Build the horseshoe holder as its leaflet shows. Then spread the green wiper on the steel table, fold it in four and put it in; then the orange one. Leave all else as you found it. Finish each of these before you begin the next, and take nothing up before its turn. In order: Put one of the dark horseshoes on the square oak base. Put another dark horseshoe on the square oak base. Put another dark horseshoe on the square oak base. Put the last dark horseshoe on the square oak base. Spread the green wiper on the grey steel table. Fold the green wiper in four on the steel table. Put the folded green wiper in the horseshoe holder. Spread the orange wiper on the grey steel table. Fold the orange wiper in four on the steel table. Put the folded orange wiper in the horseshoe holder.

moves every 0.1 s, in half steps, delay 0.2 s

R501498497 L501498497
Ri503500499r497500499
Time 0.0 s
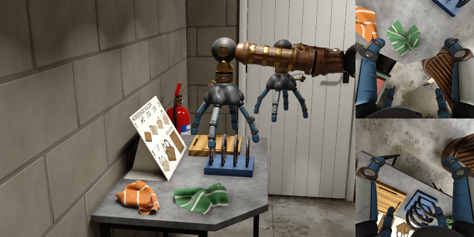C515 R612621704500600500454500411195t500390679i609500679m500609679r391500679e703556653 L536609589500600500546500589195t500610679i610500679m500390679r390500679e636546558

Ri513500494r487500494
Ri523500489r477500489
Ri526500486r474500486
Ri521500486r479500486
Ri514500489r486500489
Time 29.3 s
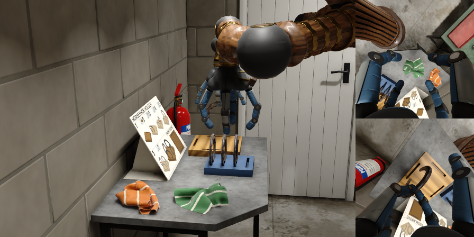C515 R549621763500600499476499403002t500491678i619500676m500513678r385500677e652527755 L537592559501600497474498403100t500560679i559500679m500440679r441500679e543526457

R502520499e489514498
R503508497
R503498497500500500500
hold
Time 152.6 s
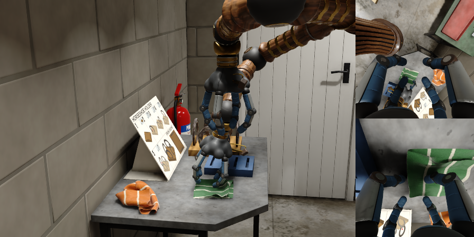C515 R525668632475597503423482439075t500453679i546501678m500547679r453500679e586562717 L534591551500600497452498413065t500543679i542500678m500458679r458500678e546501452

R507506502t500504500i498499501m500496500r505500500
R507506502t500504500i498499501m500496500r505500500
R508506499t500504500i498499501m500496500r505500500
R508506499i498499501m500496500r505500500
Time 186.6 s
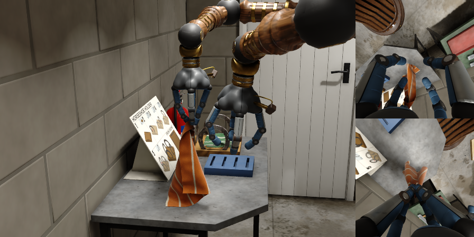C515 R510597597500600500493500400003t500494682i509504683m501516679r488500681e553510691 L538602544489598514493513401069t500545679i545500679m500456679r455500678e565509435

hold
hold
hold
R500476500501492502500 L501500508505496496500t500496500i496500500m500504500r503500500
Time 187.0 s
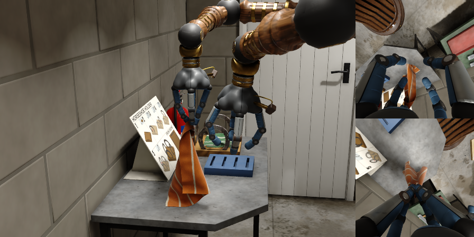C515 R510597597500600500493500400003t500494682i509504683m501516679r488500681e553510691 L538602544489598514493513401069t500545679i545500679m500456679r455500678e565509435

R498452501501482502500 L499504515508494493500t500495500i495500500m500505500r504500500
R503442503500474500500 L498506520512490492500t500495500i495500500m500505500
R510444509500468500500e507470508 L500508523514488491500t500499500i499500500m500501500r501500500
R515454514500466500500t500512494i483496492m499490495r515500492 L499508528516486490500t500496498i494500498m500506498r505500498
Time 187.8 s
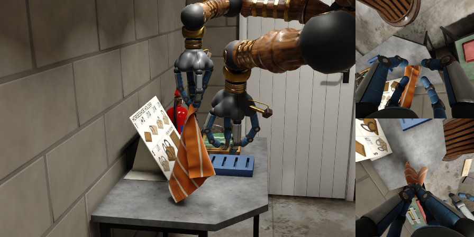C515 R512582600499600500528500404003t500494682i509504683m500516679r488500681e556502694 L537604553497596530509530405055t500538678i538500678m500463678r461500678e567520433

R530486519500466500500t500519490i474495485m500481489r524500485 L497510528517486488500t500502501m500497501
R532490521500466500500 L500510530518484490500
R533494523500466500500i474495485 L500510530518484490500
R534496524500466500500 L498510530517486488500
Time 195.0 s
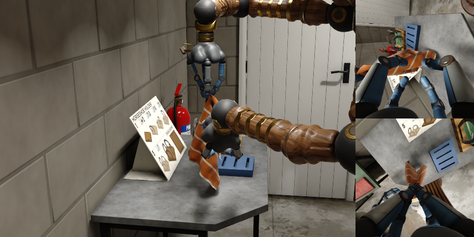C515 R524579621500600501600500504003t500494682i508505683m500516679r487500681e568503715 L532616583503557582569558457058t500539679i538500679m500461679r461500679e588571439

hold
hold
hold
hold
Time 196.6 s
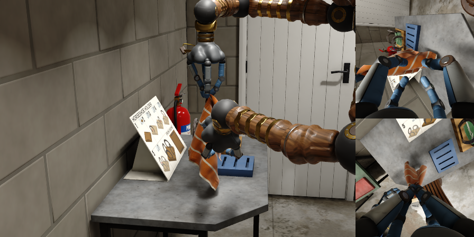C515 R524579621500600501600500504003t500494682i508505683m500516679r487500681e568503715 L532616583503557582569558457058t500539679i538500679m500461679r461500679e588571439

Le481478494
Le466454488
Le460442488
Le460440488
Le459442493
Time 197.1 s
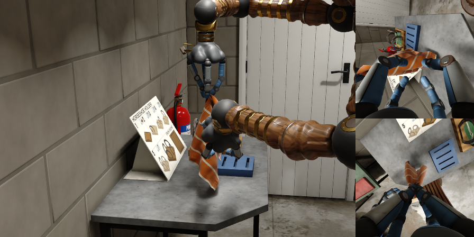C515 R524579620500600501600500504003t500494682i508505683m500516679r487500681e568503715 L533616583503557582569558457058t500539679i538500679m500461679r461500679e585566437

Le461444496
Le462446500
Le463446502
Le463448504
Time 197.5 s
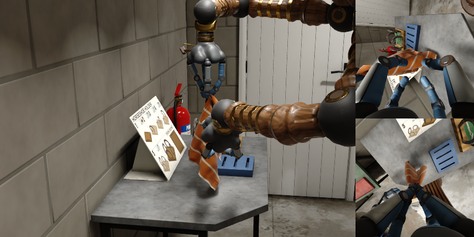C515 R524579620500600501600500504003t500494682i508505683m500516679r487500681e568503715 L532616583503557582569558457058t500539679i538500679m500461679r461500679e577553435

Le467454507
Le467454509
Le468456511
Le472464512
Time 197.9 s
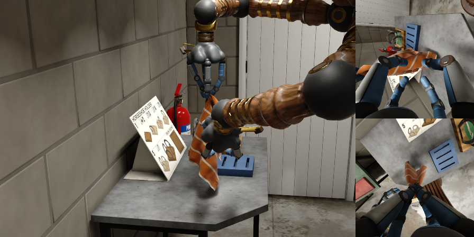C515 R524579621500600501600500504003t500494682i508505683m500516679r487500681e568503715 L532616583503557582569558457058t500539679i538500679m500461679r461500679e569540435

Le475468513
Le475466513
Le475470515
Le479476513
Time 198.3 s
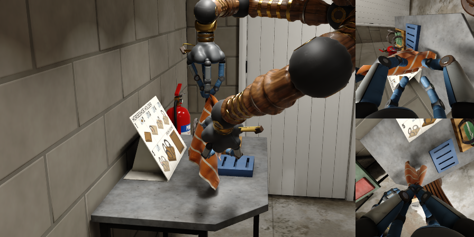C515 R524579621500600501600500504003t500494682i508505683m500516679r487500681e568503715 L532616583503557582569558457058t500539679i538500679m500461679r461500679e563530437

Le483482512
Le485484511
Le486484509
Le485484511
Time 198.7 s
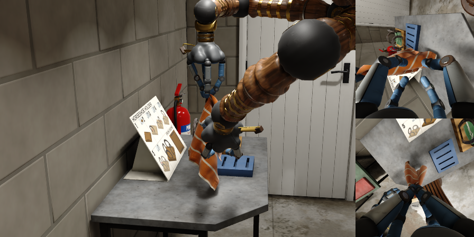C515 R524579621500600501600500504003t500494682i508505683m500516679r487500681e568503715 L532615583503557582569558457058t500539679i538500679m500461679r461500679e559523440

Le487488511
Le489492510
Le490490508
L509510508503494501500
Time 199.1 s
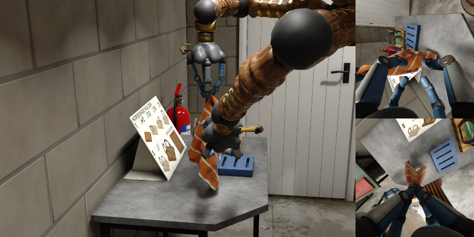C515 R524579620500600501600500504003t500494682i508505683m500516679r487500681e568503715 L532616583503557582569558457058t500539679i538500679m500461679r461500679e556519442

L515524520504486501500
L524540532507478502500
L531550540510470503500e469550534
L534556545511466502500e472574537
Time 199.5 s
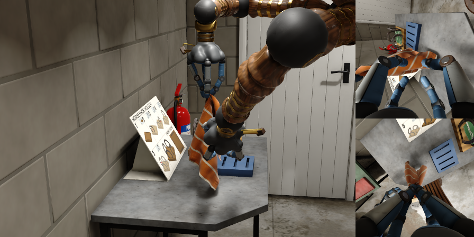C515 R524579620500600501600500504003t500494682i508505683m500516679r487500681e568503715 L534618585498555583571559462058t500539679i538500679m500461679r461500679e554519444

L534558543510466503500e483596537
L534560543510466503500e500618536
L536560545510466503500
L533550540510472503500
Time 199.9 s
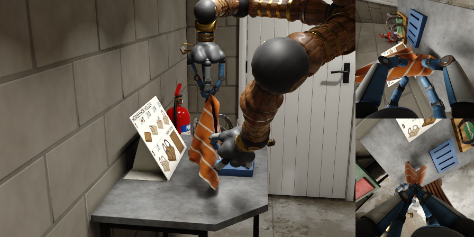C515 R524579621500600501600500504003t500494682i508505683m500516679r487500681e568503715 L539630594478549585576563484058t500539679i538500679m500461679r461500679e549535451

L522536528507478502500e543606515
L514520516503486501500e539570504
L507506508
hold
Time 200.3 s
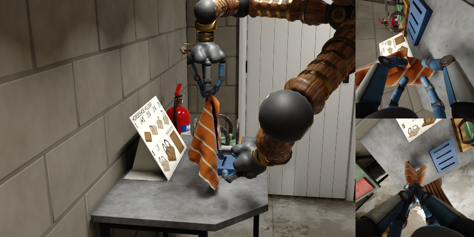C515 R524579621500600500600500504003t500494682i508505683m500516679r487500681e568503715 L544641602459542581576564505058t500539679i538500679m500461679r461500679e556562456

R503500501
hold
hold
hold
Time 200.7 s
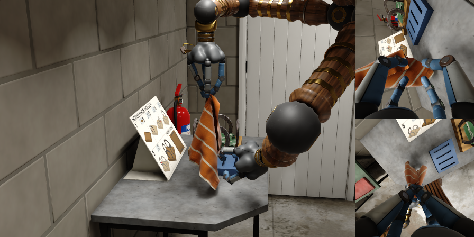C515 R524579621500600500600500504003t500494682i508505683m500516679r487500681e568503715 L545642603457542580576564507058t500539679i538500679m500461679r461500679e558565456

hold
hold
hold
L496502508
L491506516
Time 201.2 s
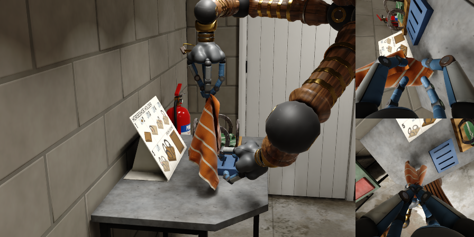C515 R524579621500600500600500504003t500494682i508505683m500516679r487500681e568503715 L545642603457542580576564507058t500539679i538500679m500461679r461500679e558565456

L488510525
L485512530
L484510533
L486506532
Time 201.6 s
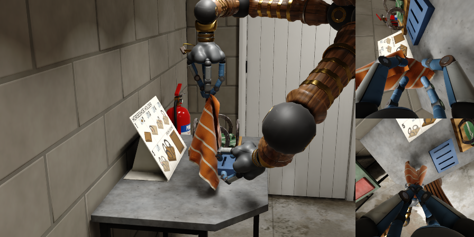C515 R524579621500600501600500504003t500494682i508505683m500516679r487500681e568503715 L543644606457542580576564507058t500539679i538500679m500461679r461500679e556566459

L491498529
L494488525
L498482520
L501478516
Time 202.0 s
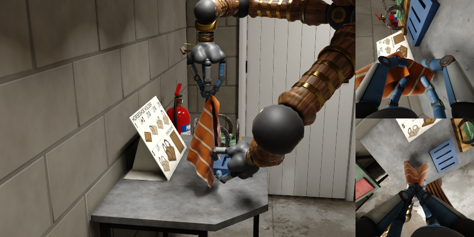C515 R524579621500600500600500504003t500494682i508505683m500516679r487500681e568503715 L539645613457542580576564507058t500539679i538500679m500461679r461500679e552569466

L499476511
L500476506
L501480504
L501486504
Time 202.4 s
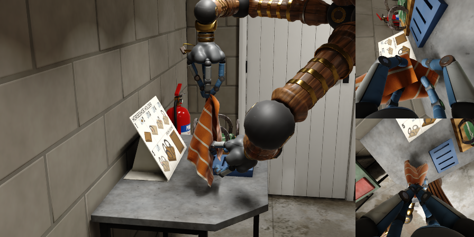C515 R524579621500600500600500504003t500494682i508505683m500516679r487500681e568503715 L538641617457542580576564507058t500539679i538500679m500461679r461500679e549567469

L501492502
hold
hold
hold
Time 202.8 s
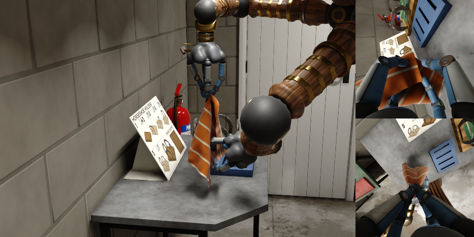C515 R524579621500600500600500504003t500494682i508505683m500516679r487500681e568503715 L538638618457542580576564507058t500539679i538500679m500461679r461500679e547565470

hold
hold
hold
L502500499
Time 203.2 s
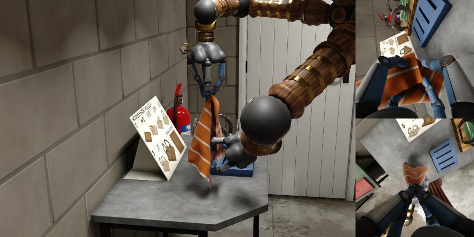C515 R524579621500600500600500504003t500494682i508505683m500516679r487500681e568503715 L538638618457542580576564507058t500539679i538500679m500461679r461500679e547565469

hold
L502498499
hold
hold
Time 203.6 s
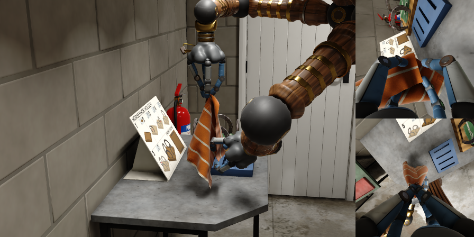C515 R524579621500600500600500504003t500494682i508505683m500516679r487500681e568503715 L538638617457542580576564507058t500539679i538500679m500461679r461500679e547565469

hold
hold
hold
hold
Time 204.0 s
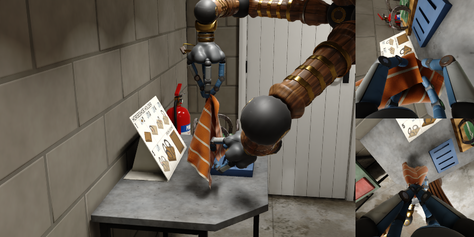C515 R524579621500600500600500504003t500494682i508505683m500516679r487500681e568503715 L538638617457542580576564507058t500539679i538500679m500461679r461500679e547565469

hold
L502496499t500498500i497500500m500502500r502500500
L501494497t500495500i495500500m500505500r505500500
L501494497i494500500
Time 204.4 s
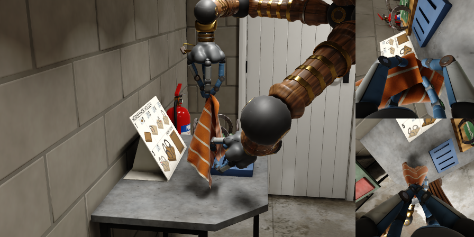C515 R524579621500600500600500504003t500494682i508505683m500516679r487500681e568503715 L538638617457542580576564507058t500539679i538500679m500461679r461500679e547564469

L502494499t500495500i494500500m500505500r505500500
L502492499t500495500i494500500m500505500r505500500
L502492499t500495500i494500500m500505500r505500500
L502494499t500495500i494500500m500505500r505500500
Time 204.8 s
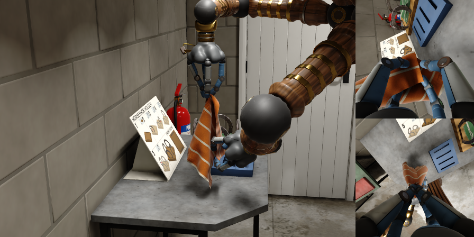C515 R524579621500600500600500504003t500494682i508505683m500516679r487500681e568503715 L538637617457542580576564507046t500533679i532500679m500467679r466500679e547564469

L502494499t500495500i494500500m500505500r505500500
L501494497t500495500i494500500m500505500r505500500
L501494497t500495500i494500499m500505500r505500500
L502496499t500495500i494500499m500505500r505500500
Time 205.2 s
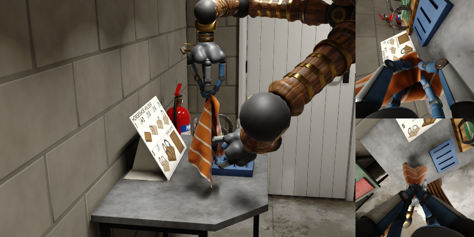C515 R524579621500600500600500504003t500494682i508505683m500516679r487500681e568503715 L538635617457542580576564507034t500526679i525500679m500472679r472500679e546562468

Lt500495500i494500500m500505500r505500500
Lt500495500i495500500m500505500r505500500
Lt500495500i495500500m500506500r506500500
Lt500495500i494500500m500506500r506500500
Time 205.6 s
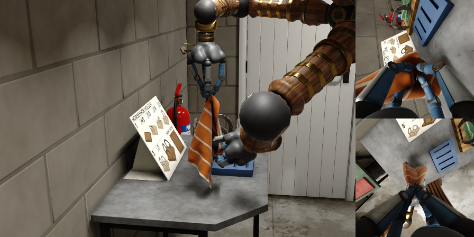C515 R524579621500600500600500504003t500494682i508505683m500516679r487500681e568503715 L538635616457542580576564507023t500520679i518500679m500478679r478500679e546562468

Lt500495500i494500500m500506500r506500500
Lt500495500i494500500m500507500r506500500
Lt500495500i493500499m500507499r507500499
Lt500494499i492500500m500509498r507499499
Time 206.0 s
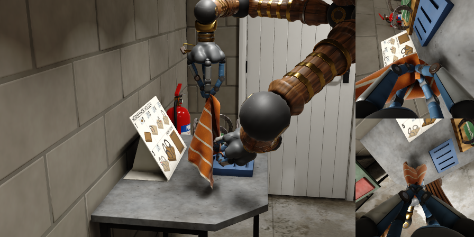C515 R524579621500600500600500504003t500494682i508505683m500516679r487500681e568503715 L538635616457542580576564507011t500514679i513500680m500483680r484501680e546562468

Lt500493499i491499500m500505498r509499498
Lt500492498i490499499r504500498
Lt500490498
Lt500489498m501510495r509501496
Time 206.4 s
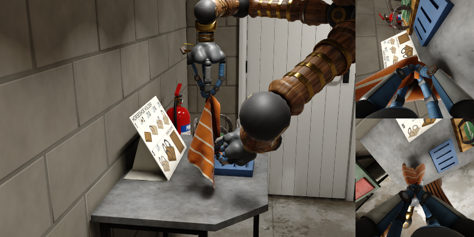C515 R524579621500600500600500504003t500494682i508505683m500516679r487500681e568503715 L538635616457542580576564507009t500512682i510500683m499483682r486500682e546562468

Lt500489494i485501493m501517492r516501493
Lt500485490i478501489m501524488r522501489
Lt500484489i475502487m501526486r524501487
hold
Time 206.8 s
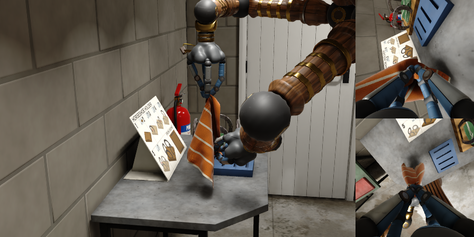C515 R524579621500600500600500504003t500494682i508505683m500516679r487500681e568503715 L538635616457542580576564507008t500510683i509499683m499483682r486499682e546562468

Li476500487
hold
hold
hold
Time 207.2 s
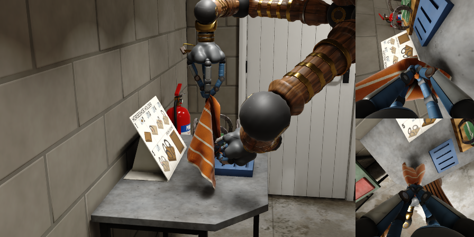C515 R524579621500600500600500504003t500494682i508505683m500516679r487500681e568503715 L538635616457542580576564507007t500511682i508500683m499484682r487500681e546562468

hold
hold
hold
hold
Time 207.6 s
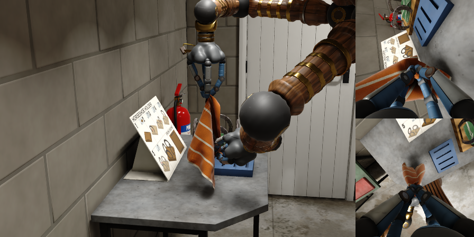C515 R524579621500600500600500504003t500494682i508505683m500516679r487500681e568503715 L538635616457542580576564507007t500511682i508500683m499484682r487500681e546562468

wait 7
R502498506498508501500 L495490491500508500500
R501496510498516501500 L487482481502516499500
R500496513500522500500 L478474474503524501500
R499496515500526500500 L474470467501530502500
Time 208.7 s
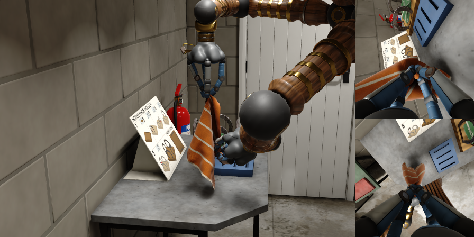C515 R524579621499600500600501501003t500494682i508505683m500516679r487500681e569503715 L537634616459542581576564505007t500511682i508500683m499484682r487500681e546560467

R498496518500528500500e506496506 L473468463500534500500
R498496520500530500500i484495492m500490495r515500492e510492509 L471466464502536499500
R499498517500530500500t500514493i482495491m500488494r517500491e506496506 L469464464502536499500
R499498517500530500500t500515492i480495489m500486492r519500489e507498508 L467464465500534500500
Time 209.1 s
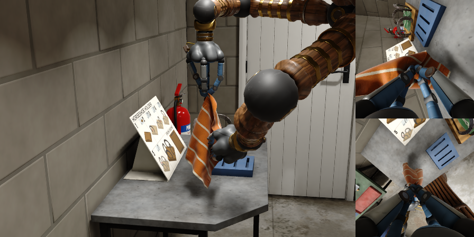C515 R523578624499600500598500482003t500494682i508505683m500516679r487500681e571503717 L532628609477541588576565490007t500511682i508500683m499484682r487500682e548547457

R496498518500530500500t500516491i478495488m500484491r521500488 L459456467494528502500
R494502521500530500500t500518491i476495487m500483491r522500487 L452446472485522501500
R491506524500528500500t500519490i474495485m500481489r524499485 L445436476479516501500
R488508525500528500500 L441432482475512502500e446376529
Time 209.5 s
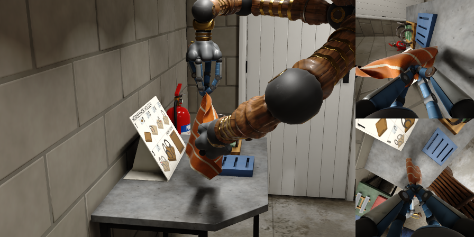C515 R522578628499600500591500460002t500494682i508505683m500516679r488500681e573502719 L525620601499542591571564471008t500511682i508499683m499484683r487500682e555545448

R487510523500530500500t500516492i476495488m500484491r521499488 L440432487472510503500
R486512522500530500500t500515492i479495489m500486492r519499489 L440438491470508504500
R486514522500530500500t500513493i480495490m499487493r518499490e504504505 L446452497468508505500
R484514522501530502500t500515492i478495489m499486492r520499489 L454464501468506505500
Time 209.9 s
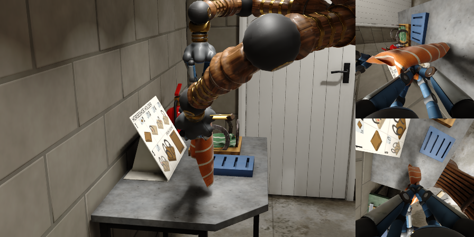C515 R518580633500600500580500440002t500495682i509505683m501516679r488501681e574503721 L512607596507559581566558452008t500511682i508499683m499484683r487500682e544517454

R482514523501530502500t500514493i480495490m500487493r518500490 L466476505468506505500
R484514520500530500500t500513493i483495491m500489494r516500491 L473484507467506507500e470424584
R482516521500530500500t500512494i484495492m500490495r515500492 L475490508467506507500e473444581
R477518520499528503500i485495492m500491495r514500492 L475492508467504507500e475456581
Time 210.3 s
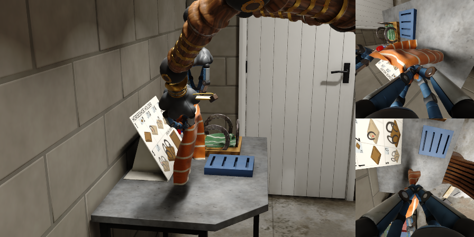C515 R514584638500600500564500423002t500494682i508505683m500516679r488500681e575504722 L501599595509576564562546436008t500511682i508499683m499484683r487500682e536491470

R472522522501528502500i484496492 L473494509467504507500e477468580
R470524523500530500500 L474494511467506507500e477480580
R465524522500530500500 L472494510467506507500e476492578
R463524523501530502500 L472496510467504507500e477500575
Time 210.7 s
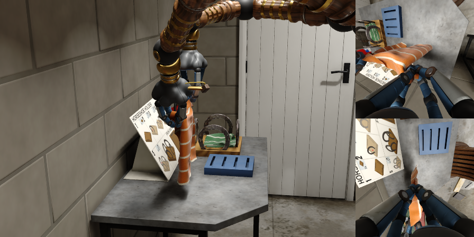C515 R509588643500600500545500411003t500493682i509504683m500516679r487500681e575506723 L495598596507590542557531424008t500511682i508499683m499484683r487500682e531479487

R465526520501530502500i483496492m500490495r515499492 L474496511467504507500e477508575
R469524519501526502500i484496492m499491495r514499492 L478496510468506507500e478516571
R475518515501522502500 L481498506475504507500e482518559
R482512510501516502500 L489500504480502505500e486518547
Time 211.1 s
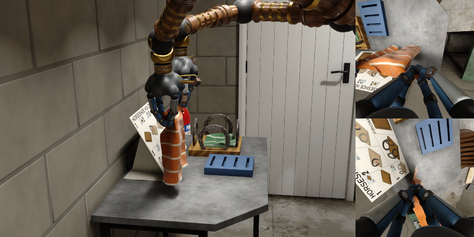C515 R500594648500600500523500403003t500493682i509504683m501516679r487501681e574510721 L488598597503598518553514416008t500511682i508499683m499484683r487500682e527477502

R491504505501508502500 L496498501e491516529
hold
Rm500491496
R503498497
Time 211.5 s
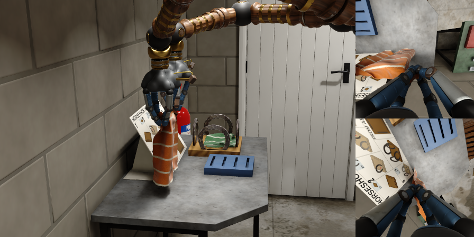C515 R495597651500600500510500401003t500493682i509504683m500516679r487500681e573512720 L484597599501600504551503414008t500511682i508499683m499484683r487500682e524479511

R502500499500500500500
R502500499
hold
hold
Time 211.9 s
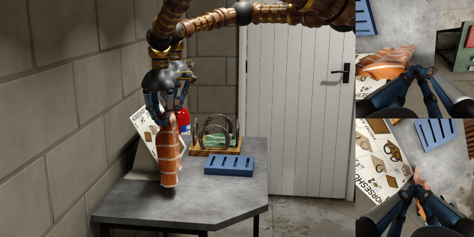C515 R495597651499600500510500401003t500493682i509504683m500516679r487500681e573512720 L484597598501600504551503414008t500511682i508499683m499484683r487500682e524479511

hold
hold
hold
hold
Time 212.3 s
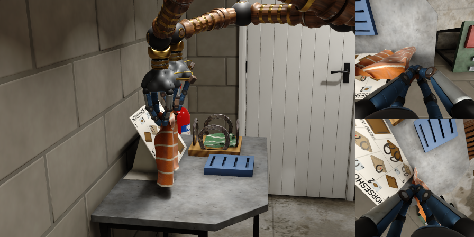C515 R495598651499600500510500401003t500493682i509504683m500516679r487500681e573512720 L484597598501600504551503414008t500511682i508499683m499484683r487500682e524479511

hold
hold
hold
hold
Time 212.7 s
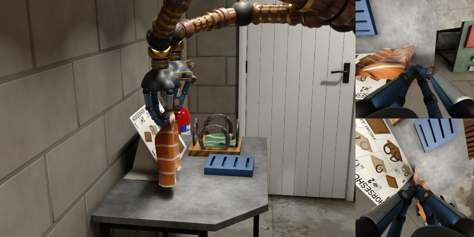C515 R495598651499600500510500401003t500493682i509504683m500516679r487500681e573512720 L484597598501600504551503414008t500511682i508499683m499484683r487500682e524479511

hold
hold
hold
hold
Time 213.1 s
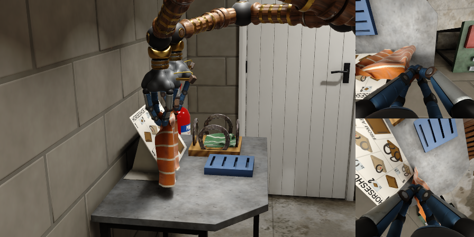C515 R495598651499600500510500401003t500493682i509504683m500516679r487500681e573512720 L484597598501600504551503414008t500511682i508499683m499484683r487500682e524479511

hold
hold
hold
hold
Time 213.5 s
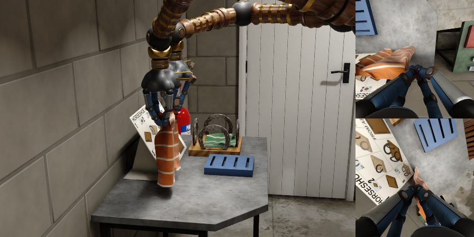C515 R495598651499600500510500401003t500493682i509504683m500516679r487500681e573512720 L484597598501600504551503414008t500511682i508499683m499484683r487500682e524479511

hold
hold
hold
hold
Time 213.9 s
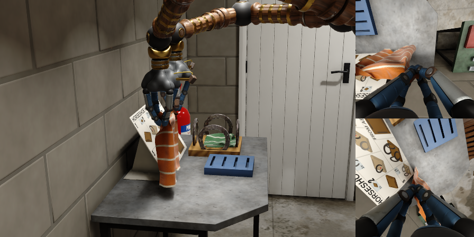C515 R495598651499600500510500401003t500493682i509504683m500516679r487500681e573512720 L484597598501600504551503414008t500511682i508499683m499484683r487500682e524479511

hold
hold
hold
hold
